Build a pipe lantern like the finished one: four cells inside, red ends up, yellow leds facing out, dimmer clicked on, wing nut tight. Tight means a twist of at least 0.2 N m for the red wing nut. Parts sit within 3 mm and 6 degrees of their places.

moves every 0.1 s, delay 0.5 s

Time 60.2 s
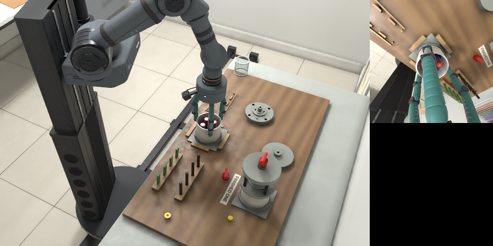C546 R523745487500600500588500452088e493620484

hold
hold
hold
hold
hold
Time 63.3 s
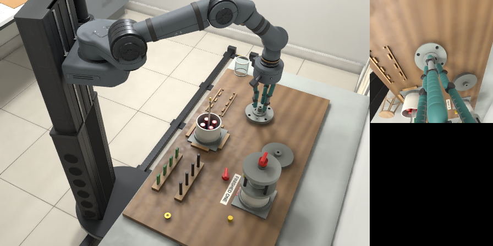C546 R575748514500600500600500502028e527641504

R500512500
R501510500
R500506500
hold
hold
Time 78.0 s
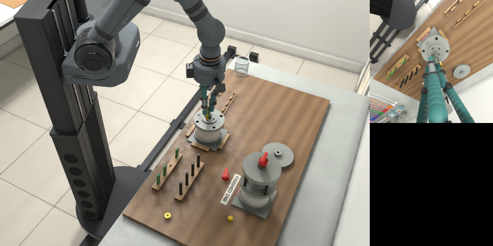C546 R520721481500600500547500588017e481602480

hold
R501501500499501500500
R502502500499502500500
R502504501
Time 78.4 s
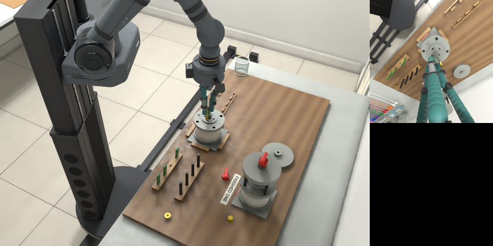C546 R520721481501600500547500588017e481602480

R500506501
R500505500
hold
hold
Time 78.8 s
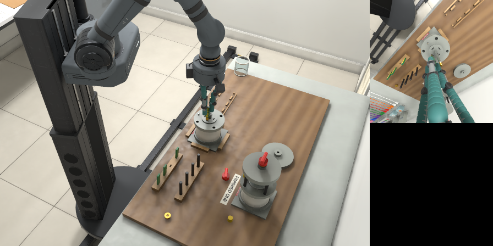C546 R520721481500600499548501588017e481602480

hold
R500503500
R500505500
R500506500
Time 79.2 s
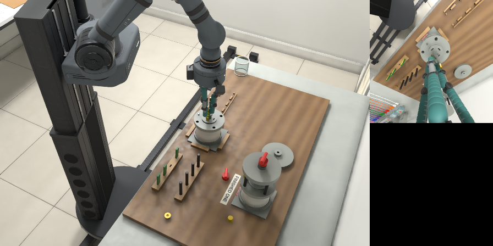C546 R520723481500600499549501587017e483604480

R500506500500500500510
R500504500500500500504
R500501500
hold
hold
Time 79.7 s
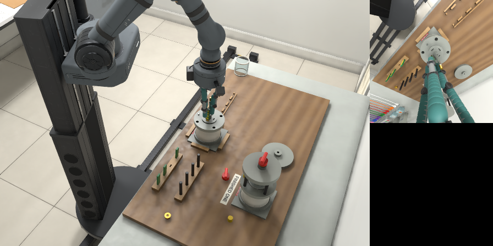C546 R520724481500600499549501587017e484604480

hold
hold
R500490500
R499479499500501500500
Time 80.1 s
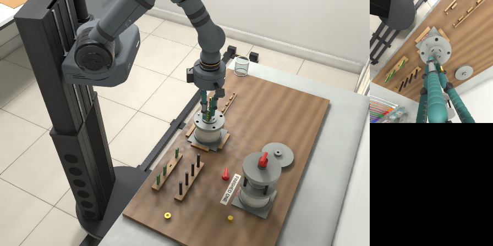C546 R520726481500600499549501587021e485605480

R493477495500506500500
R487480491500513501505
R481487485501523501500
R478496482501532501500
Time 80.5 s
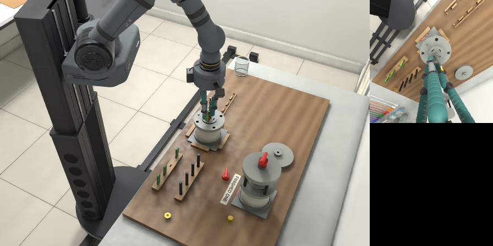C546 R520726481500600499549501587021e484605480

R476503481500535501500
R476508481500536502500
R477512482500536502500
R479516483500536502500
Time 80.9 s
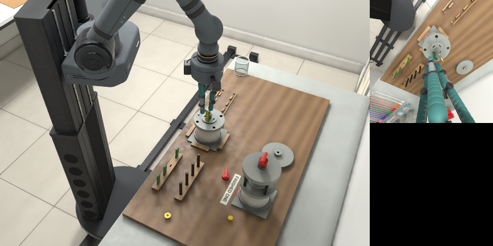C546 R517717479500600499557501582021e477600479

R480519484499536501500e496508490
R481520485499536501500e499511489
R482522487499535502500e503513489
R485525489499533502500
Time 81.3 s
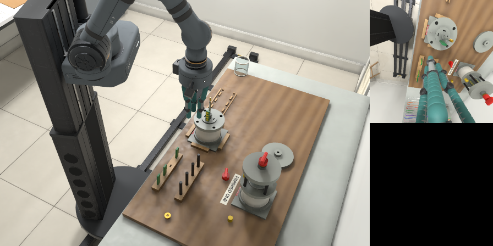C546 R507717471499600500590501543026e471598474

R490528491499524501500
R493528494500514500500
R496524497500506500500
R499518499
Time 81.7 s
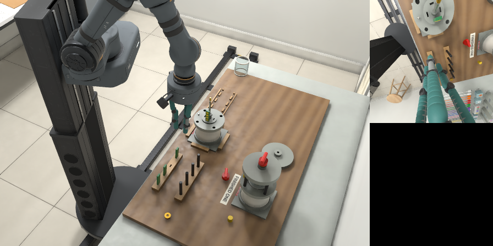C546 R498725464497600501599503489026e470601469

R500509500
hold
hold
R500500500
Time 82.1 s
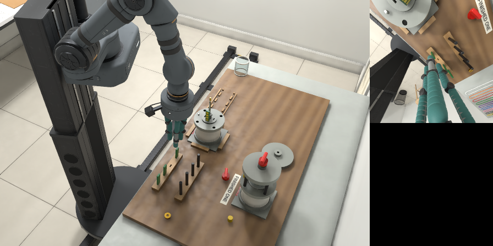C546 R492738460495600502588505453026e474609464

hold
hold
hold
hold
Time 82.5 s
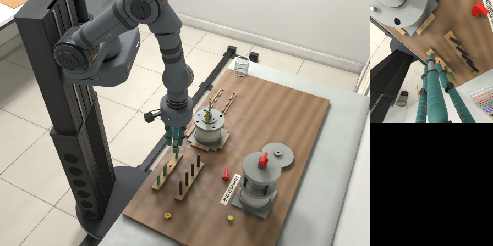C546 R492742460495600502588505452026e477613464

R500505500500500502500
R501510500501501503500
R502512500
R500511500
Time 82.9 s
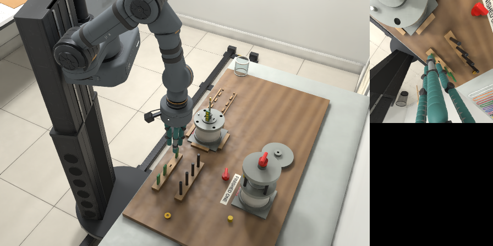C546 R492742460496600502588505452026e477613464

R499506500500500500500
hold
hold
R501500500500500500488
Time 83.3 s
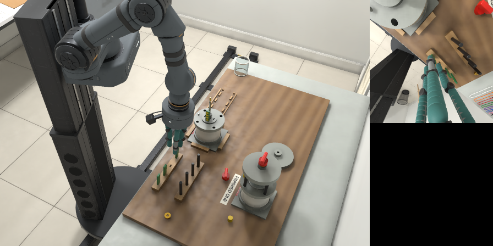C546 R493745460493600503587508451026e480615463

hold
hold
hold
hold
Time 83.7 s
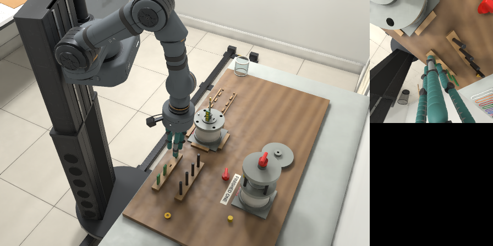C546 R492748460493600503587508451026e482618462

hold
hold
R500500500500500500507
hold
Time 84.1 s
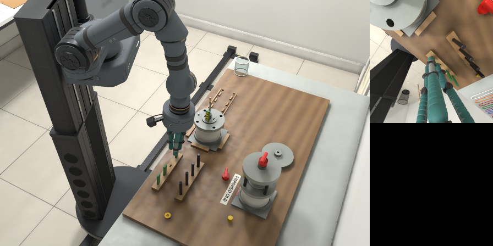C546 R492748460492600503587508451017e482618462

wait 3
R501489499
R502478500
R505470505500499500500
R510466511500499499500
R516464519499499499500
R521464527499499498500
R525467533499499498500
R528472536499499498500
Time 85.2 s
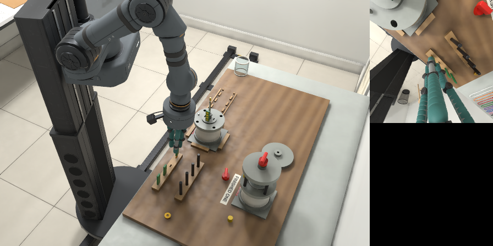C546 R493743460493600503587508451017e479614463

R529479538499499498500
R529486538500499498500e506498519
R525495532500500498500e509504516
R517504523
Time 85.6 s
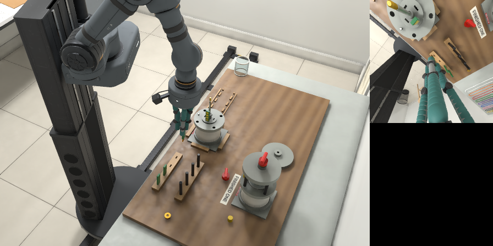C546 R500727467496600502588505453017e473602471

R509510512
R504513504
R500509500
hold
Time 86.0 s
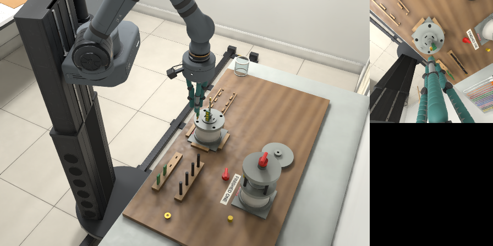C546 R512717483499600500589501454017e475599481

hold
hold
hold
hold
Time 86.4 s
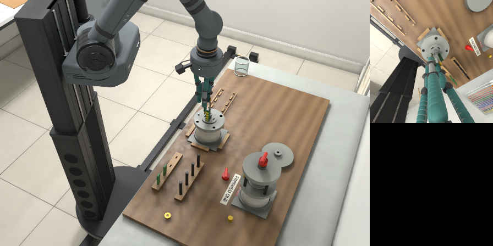C546 R517721490499600500589501454017e480602484

hold
R501500500
R501502500
R501505500
R500507500
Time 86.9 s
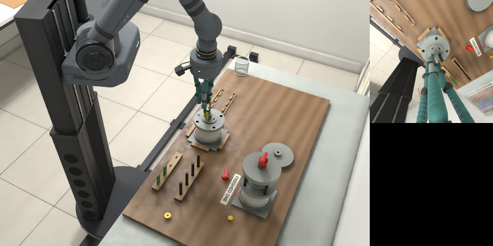C546 R517721490500600500589500454017e480602484

R500505500
hold
hold
R500503500
R500506500
